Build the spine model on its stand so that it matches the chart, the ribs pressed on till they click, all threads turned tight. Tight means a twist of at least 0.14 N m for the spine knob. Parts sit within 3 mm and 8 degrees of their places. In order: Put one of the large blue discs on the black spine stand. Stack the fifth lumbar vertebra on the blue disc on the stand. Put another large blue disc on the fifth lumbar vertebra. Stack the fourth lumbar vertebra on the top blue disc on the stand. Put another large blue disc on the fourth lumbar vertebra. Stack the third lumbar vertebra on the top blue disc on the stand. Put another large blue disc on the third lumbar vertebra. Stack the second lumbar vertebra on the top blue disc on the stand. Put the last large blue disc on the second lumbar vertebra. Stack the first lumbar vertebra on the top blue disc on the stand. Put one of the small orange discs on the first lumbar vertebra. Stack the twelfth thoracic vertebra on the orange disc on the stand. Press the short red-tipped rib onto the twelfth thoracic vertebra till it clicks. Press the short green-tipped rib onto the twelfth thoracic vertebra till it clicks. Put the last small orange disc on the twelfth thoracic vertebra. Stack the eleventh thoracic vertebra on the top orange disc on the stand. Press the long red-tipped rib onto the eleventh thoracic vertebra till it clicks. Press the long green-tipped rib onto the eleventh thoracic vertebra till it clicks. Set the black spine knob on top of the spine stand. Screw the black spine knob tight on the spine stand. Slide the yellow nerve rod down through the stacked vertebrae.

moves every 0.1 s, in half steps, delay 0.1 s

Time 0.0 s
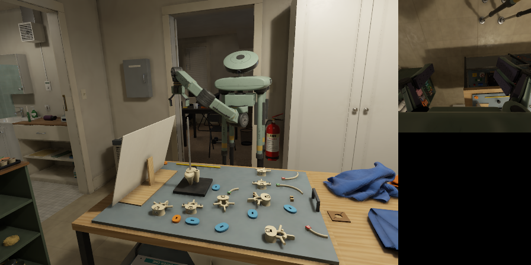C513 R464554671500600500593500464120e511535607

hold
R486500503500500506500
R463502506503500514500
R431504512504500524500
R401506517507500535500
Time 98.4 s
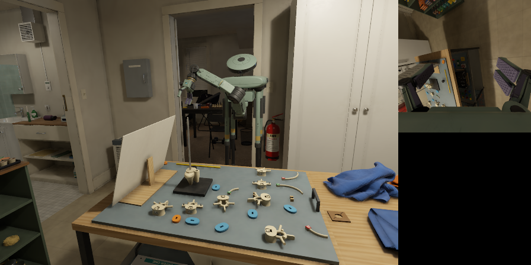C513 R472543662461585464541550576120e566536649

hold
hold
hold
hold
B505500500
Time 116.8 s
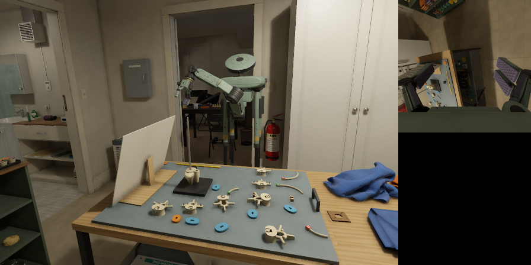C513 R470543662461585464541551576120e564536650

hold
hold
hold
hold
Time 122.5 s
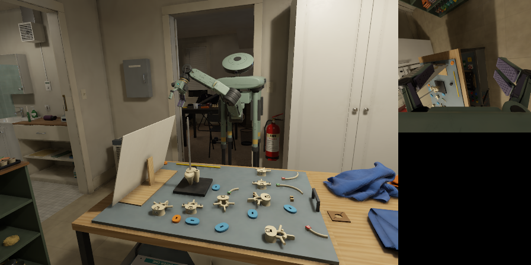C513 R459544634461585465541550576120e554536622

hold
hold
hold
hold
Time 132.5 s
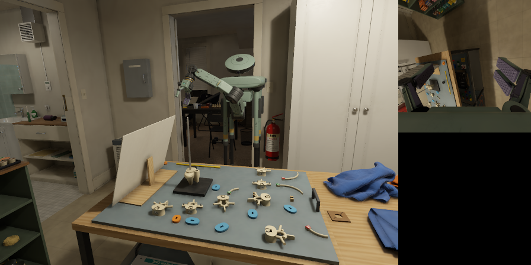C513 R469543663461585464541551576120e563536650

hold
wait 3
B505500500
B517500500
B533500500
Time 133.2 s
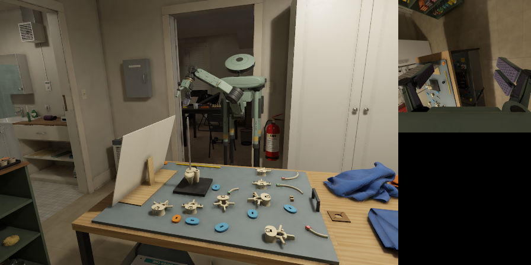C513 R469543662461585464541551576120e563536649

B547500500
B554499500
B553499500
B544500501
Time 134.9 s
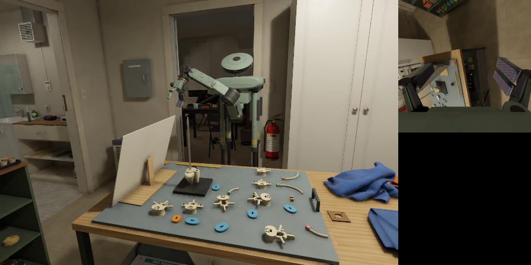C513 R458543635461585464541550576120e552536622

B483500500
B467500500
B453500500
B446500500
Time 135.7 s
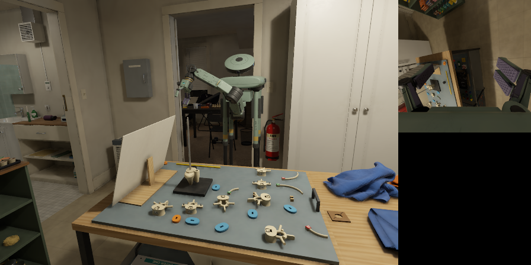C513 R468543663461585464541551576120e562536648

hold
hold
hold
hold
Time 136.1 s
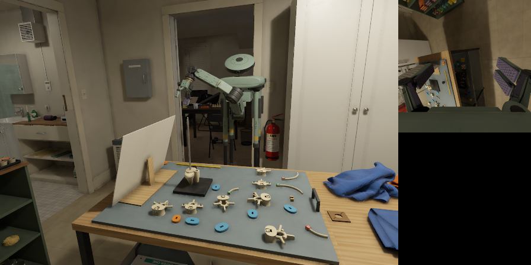C513 R469543662461585464541550576120e563536650

hold
hold
hold
hold
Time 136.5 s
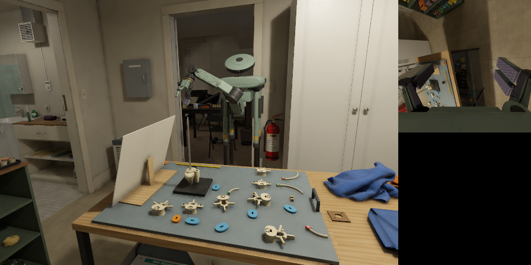C513 R469543663461585464541550576120e563536650

hold
hold
B505500500
B517500500
B533500500
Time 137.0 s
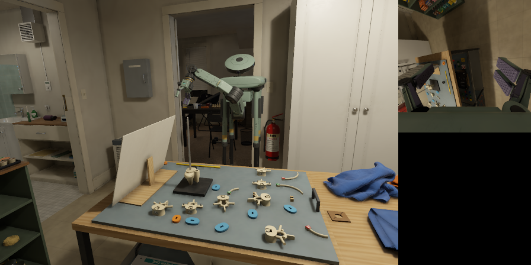C513 R468543662461585464541551576120e563536650

B547500499
B553500499
B553500499
B544500500
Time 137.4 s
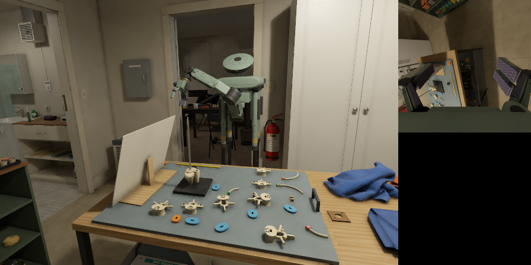C513 R460543641461585464541550576120e555536629

B530500500
hold
hold
hold
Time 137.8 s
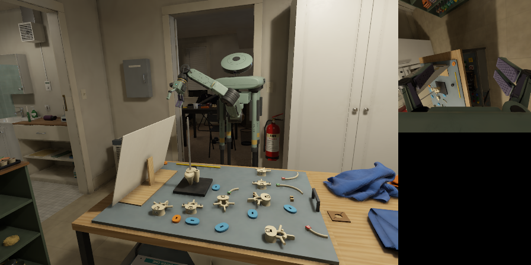C513 R458543634461585465541550576120e552536622

hold
hold
hold
hold
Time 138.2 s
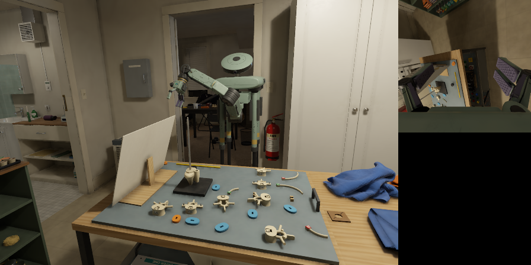C513 R458543635461585464541550576120e552536622

hold
hold
hold
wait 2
B495500500
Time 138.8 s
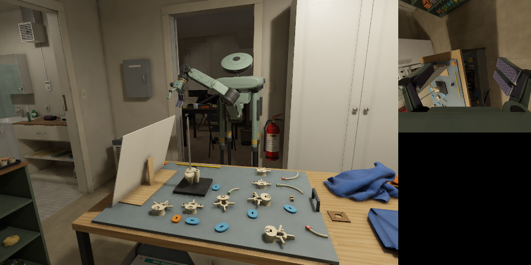C513 R458543635461585464541550576120e552536622

B483500500
B467499500
B453499500
B447499500
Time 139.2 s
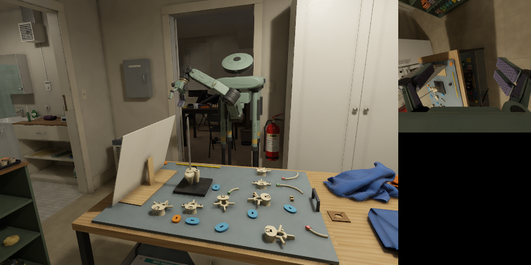C513 R461543645461585465541550576120e556536633

B447499500
B458499500
B472500500
hold
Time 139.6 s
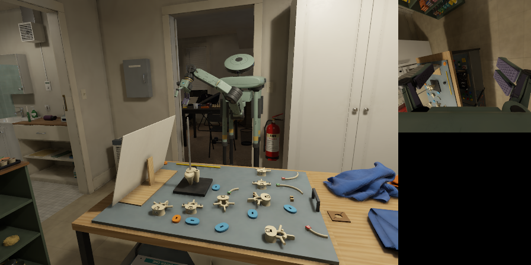C513 R468543663461585464541551576120e562536650

hold
hold
hold
hold
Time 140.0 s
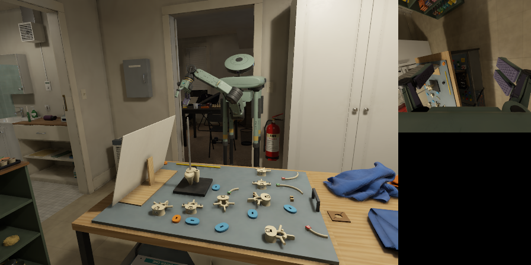C513 R468543662461585464541550576120e562536650

hold
hold
hold
hold
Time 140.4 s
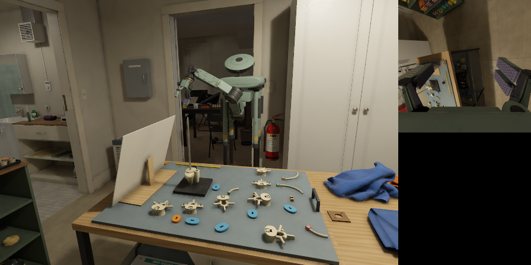C513 R468543663461585464541550576120e562536650

hold
hold
B505500500
B517500500
B533499500
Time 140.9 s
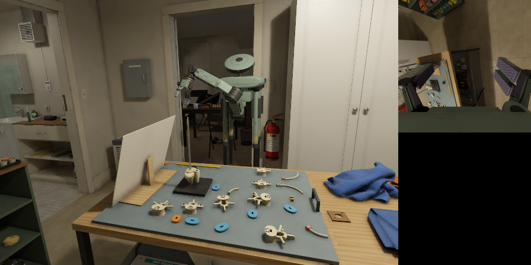C513 R467543661461585464541551576120e561536648

B546499500
B554499501
B553499501
B542499500
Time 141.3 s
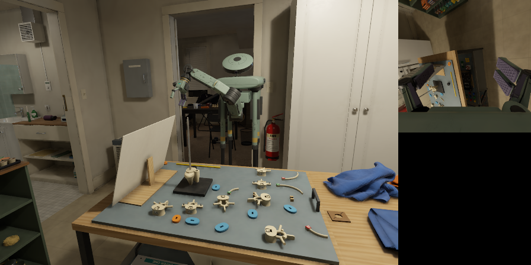C513 R460544641461585464541550576120e554536629

B528499500
hold
hold
hold
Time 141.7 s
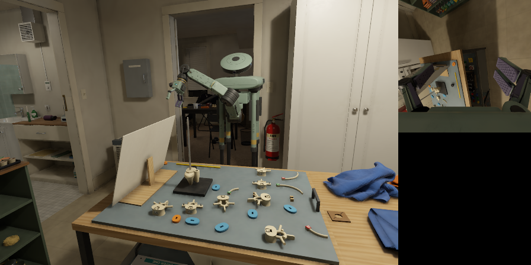C513 R457543635461585464541550576120e551536622

hold
hold
hold
hold
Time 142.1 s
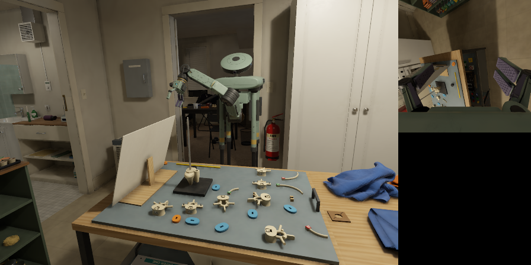C513 R457543635461585464541550576120e551536622

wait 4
B495500500
B483500500
B467500500
B453500499
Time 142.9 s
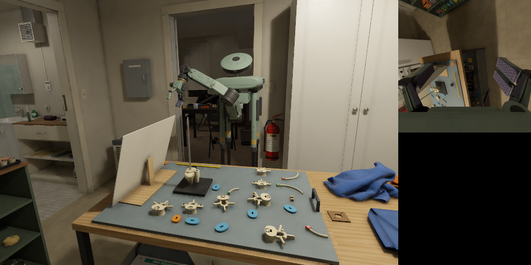C513 R458544638462585465541550576120e553536628

B446500499
B447499499
B458499500
B473500500
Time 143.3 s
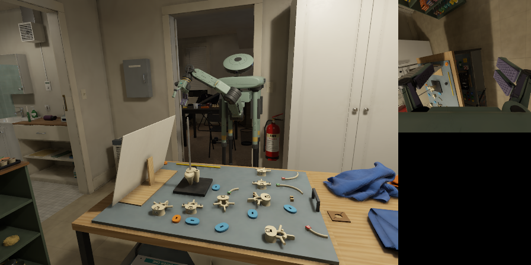C513 R466543660461585464541551576120e560536648

B489500500
hold
hold
hold
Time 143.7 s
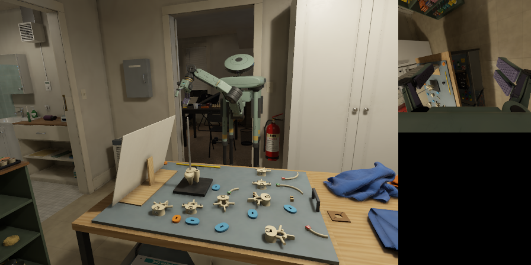C513 R467543664461585464541551576120e561536651

hold
hold
hold
hold
hold
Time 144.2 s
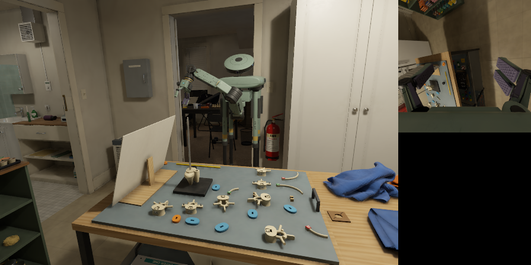C513 R467543663461585464541550576120e561536650

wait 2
B505500500
B517500500
B532500500
B546501501
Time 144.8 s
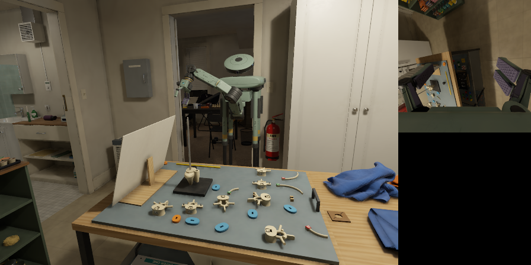C513 R466543660461585464541551576120e559536645

B554501501
B553500501
B545500500
B529500500
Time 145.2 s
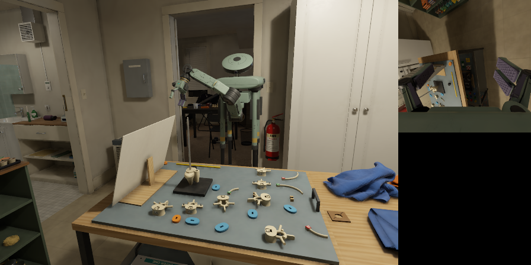C513 R458543639461585464541550576120e552536625

hold
hold
hold
hold
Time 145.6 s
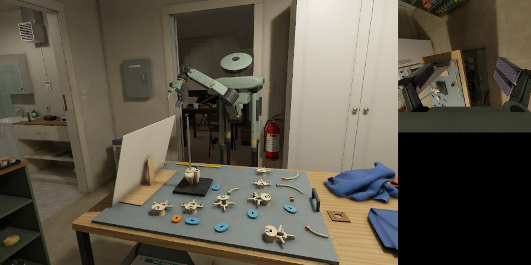C513 R457543635461585464541550576120e551536622

hold
hold
hold
hold
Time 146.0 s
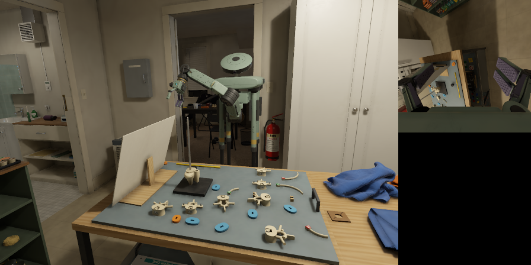C513 R457543635461585464541550576120e551536622

hold
hold
hold
B495500500
B483500500
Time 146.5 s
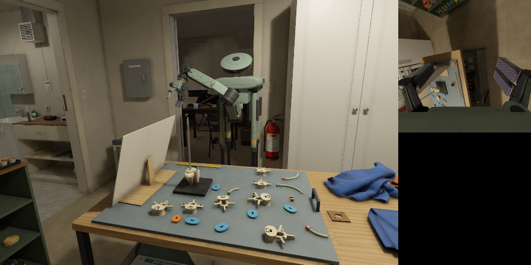C513 R457543635461585464541550576120e551536623

B467499500
B453499499
B446499499
B447500499
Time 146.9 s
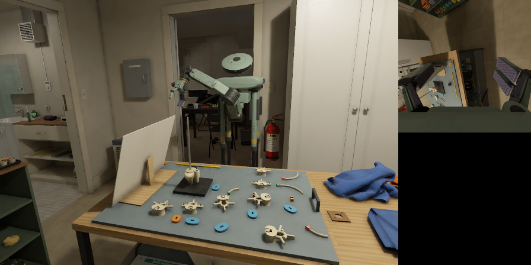C513 R461543649461585465541550576120e557536639

B458500500
B472500500
hold
hold
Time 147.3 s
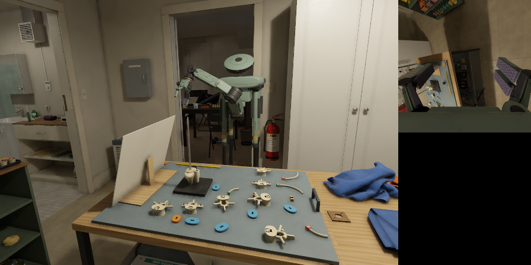C513 R467543664461585464541551576120e561536650

hold
hold
hold
hold
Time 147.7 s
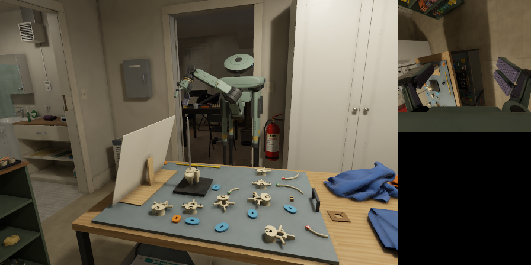C513 R467543663461585464541550576120e561536650

hold
hold
hold
hold
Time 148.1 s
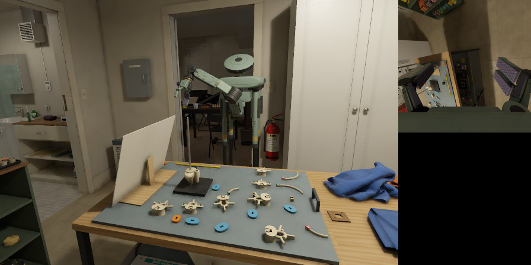C513 R467543663461585464541550576120e561536650

hold
B505500500
B517500500
B533500500
B547500501
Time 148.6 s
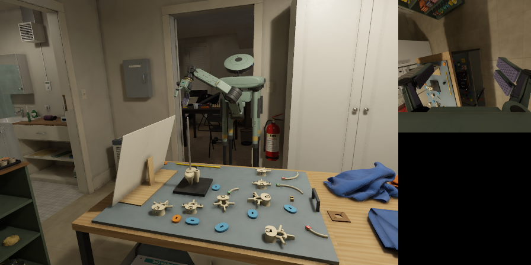C513 R466543662461585464541551576120e560536648

B554500501
B552500500
B543500500
B527500500
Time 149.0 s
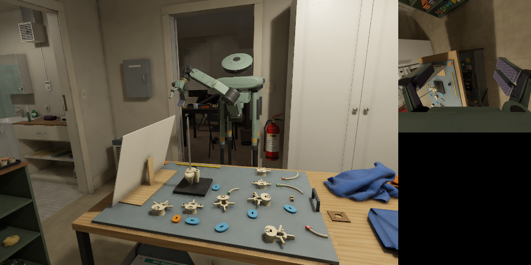C513 R458544639461585464541550576120e552536625

B510500500
hold
hold
hold
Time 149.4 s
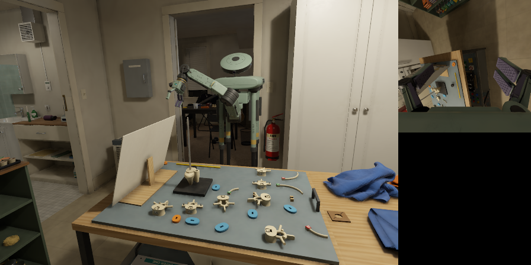C513 R457543636461585464541550576120e551536623

hold
hold
hold
hold
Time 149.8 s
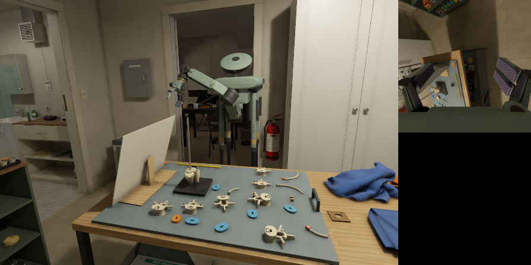C513 R457543636461585464541551576120e551536623

hold
hold
B499500500
B490500500
B475500500
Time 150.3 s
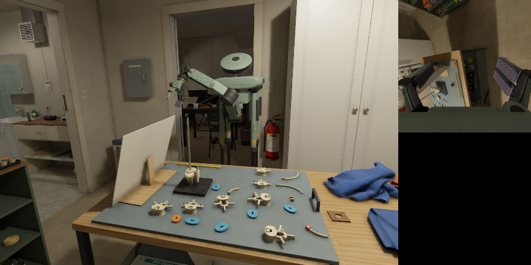C513 R457543636461585464541550576120e551536624

B460499500
B449499500
B446499500
B452500500
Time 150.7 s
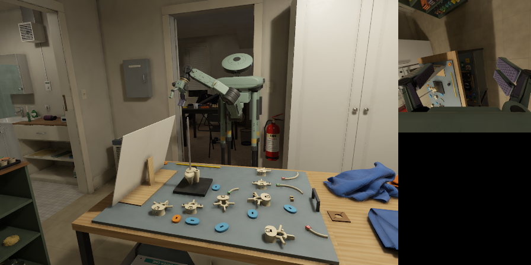C513 R462543652461585464541550576120e557536641

B465500500
B482500500
hold
hold
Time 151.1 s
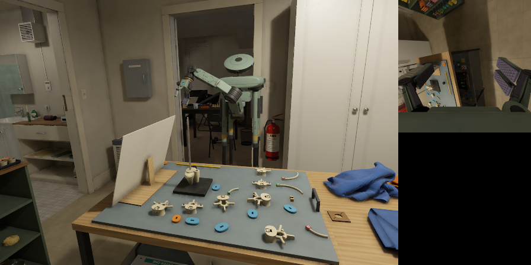C513 R467543664461585464541551576120e561536651

hold
hold
hold
hold
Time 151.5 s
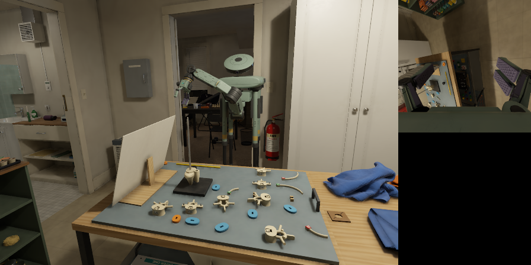C513 R467543663461585464541551576120e561536650

hold
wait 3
B502500500
B510500500
B524500500
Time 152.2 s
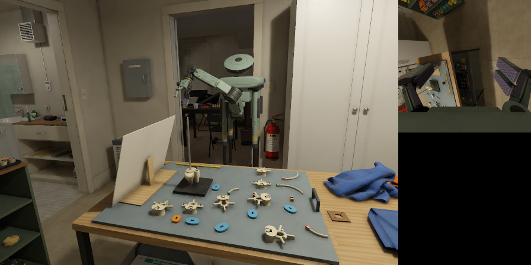C513 R467543663461585464541551576120e561536650

B540500500
B551499500
B553499500
B549499500
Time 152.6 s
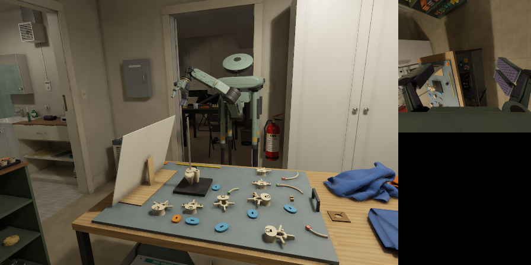C513 R460543647461585464541550576120e554536632

B537500500
B519500500
hold
hold
